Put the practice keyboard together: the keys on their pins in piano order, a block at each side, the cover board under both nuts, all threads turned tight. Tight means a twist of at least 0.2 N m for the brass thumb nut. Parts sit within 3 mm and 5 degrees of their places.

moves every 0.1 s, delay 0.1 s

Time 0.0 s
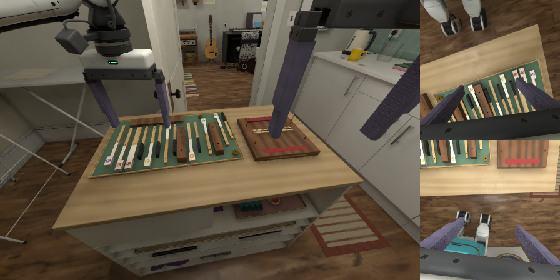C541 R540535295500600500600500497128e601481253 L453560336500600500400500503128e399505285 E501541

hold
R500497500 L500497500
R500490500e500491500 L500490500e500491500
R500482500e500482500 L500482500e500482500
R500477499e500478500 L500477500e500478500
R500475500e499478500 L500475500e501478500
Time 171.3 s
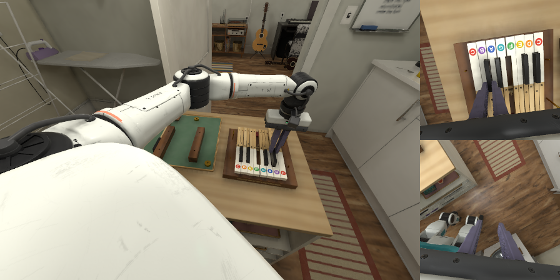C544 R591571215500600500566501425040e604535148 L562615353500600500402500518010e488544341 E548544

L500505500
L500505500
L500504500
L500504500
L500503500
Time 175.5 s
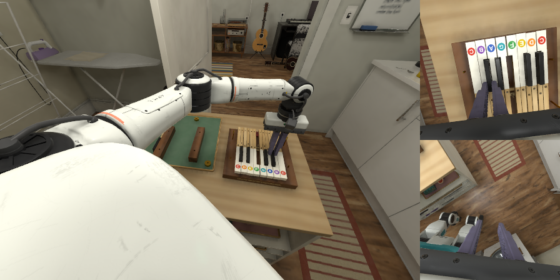C544 R591571215500600500566501425040e604535148 L562618353500600497402500519010e489546341 E548544

L499501499499500500505
hold
L500500500
L501496500
L500491500
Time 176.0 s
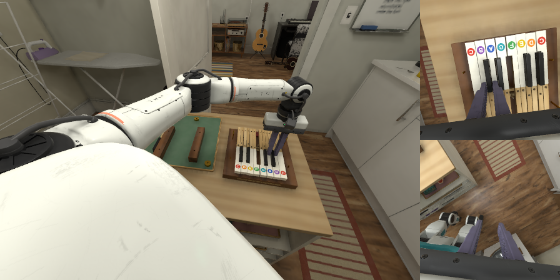C544 R591571215500600500566501425040e604535148 L562619353500600496402500519015e489546341 E548544

L499481500
L496469501
L482469504
L460479509
L445490513
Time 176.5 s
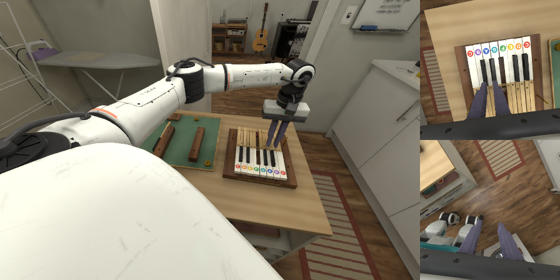C544 R591571215499600501566501425040e604535148 L553605355500600497402501519015e479540345 E548544

L438497514500499501500
L437500513500499501500e440495508
L437501513
L436501514500500500500
L436501514
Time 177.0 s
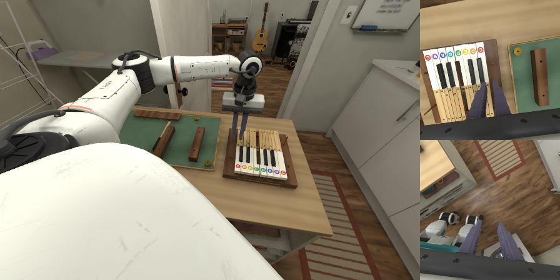C544 R591570215499600500566501425040e604535148 L519604363501600498402501518015e445538349 E548544

L437500514500499501500
L438500513
L437500513
L437500514500500501500
L437500514501499501500
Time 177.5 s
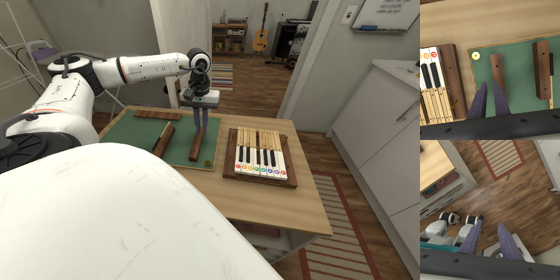C544 R591570215499600500566501425040e604535148 L487604370500600498401501517015e421537342 E548544

L438501514
L438501514
L438500514500499500500
L442505513501499500500
L450516511
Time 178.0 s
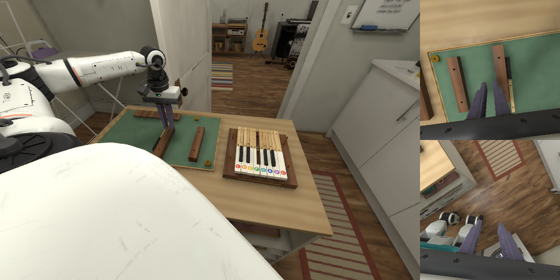C544 R591570215500600500566501425040e604535148 L453604378501600499401501516015e400535327 E548544

L464524508
L481526504
L493522502
L499515501
L500508500
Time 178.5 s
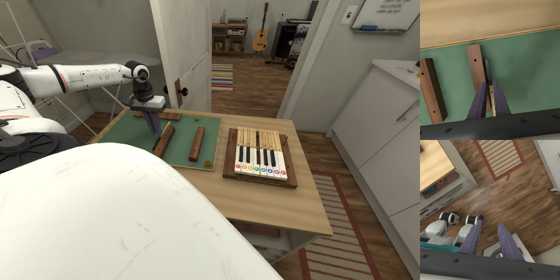C544 R591570215500600500566501425040e605535148 L440616381500600500401500515015e395534322 E548544

hold
hold
hold
L499502505
L498505512
L497511518
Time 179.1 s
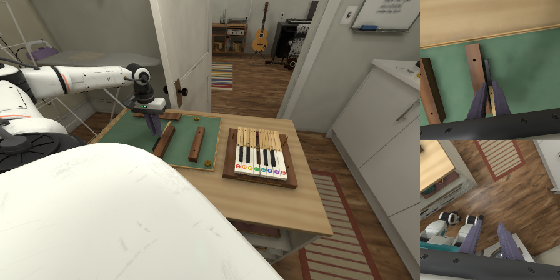C544 R591570215500600500566501425040e605535148 L439618382500600500401500515015e396534323 E548544

L497515521
L498516514
L499515505
L499511501
L500506500
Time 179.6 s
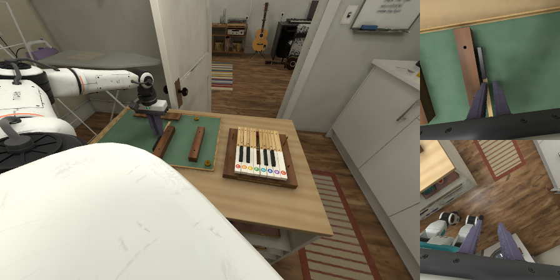C544 R591570215500600500566501425040e604535148 L438625389500600499401500515015e401536328 E548544

L500503500
hold
L498503500
L496503500
L494503501
